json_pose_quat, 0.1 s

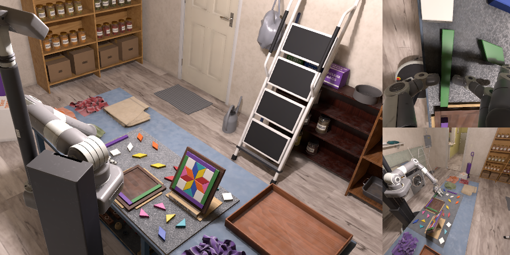R 476 287 27, 5 -3 -100, 89 -45 6, 26, tips 0 -26 158, 30 121 160, 0 23 160, -30 121 160. Base. Camera -834 -675 1435, 79 25 -57, 34 -94 6
{"arm": {"position": [0.476, 0.287, 0.027], "rotation": [0.026, 0.850, 0.525, 0.016], "gripper": 0.026, "thumb": [0.000, -0.026, 0.158], "index": [0.030, 0.121, 0.160], "middle": [0.000, 0.023, 0.160], "ring": [-0.030, 0.121, 0.160]}, "base": [0.000, 0.000, 0.000]}

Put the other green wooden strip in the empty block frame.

{"arm": {"position": [0.477, 0.287, 0.027], "index": [0.030, 0.126, 0.156], "ring": [-0.030, 0.125, 0.156]}}
